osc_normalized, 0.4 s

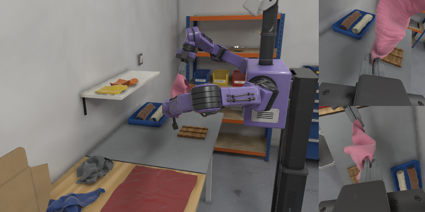R 464 -87 425, 27 22 -94, 96 -10 25, 2. L 485 25 261, 25 -90 -35, -97 -25 -4, 6. Base. Camera 148 1323 732, 28 -90 -32, -96 -29 -3

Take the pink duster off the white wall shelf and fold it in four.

[-0.008, -0.037, -0.050, 0.065, 0.001, 0.023, 1.00, -0.034, 0.147, 0.236, 0.377, 0.016, -0.015, 0.93, 0.000, 0.000, 0.000]
